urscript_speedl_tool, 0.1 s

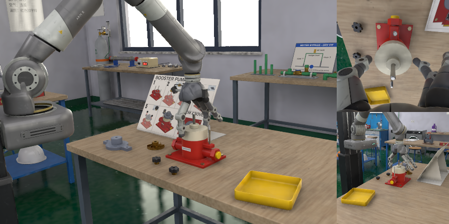R 79 362 1265, 0 100 0, 70 0 71, 113, tips 0 -69 176, 30 125 156, 0 67 178, -30 122 159. Base. Camera 484, -1 23 97, 100 5 0

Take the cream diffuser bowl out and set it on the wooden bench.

speedl(in_tool([0.000, 0.000, 0.000, 0.00, 0.00, 0.00]), a=5)
rq_move(68)
set_thumb([0.000, 0.022, 0.000])
set_index([0.000, 0.000, 0.000])
set_middle([0.000, -0.026, 0.003])
set_ring([0.000, 0.000, 0.000])
set_base([0.000, 0.000, 0.00])
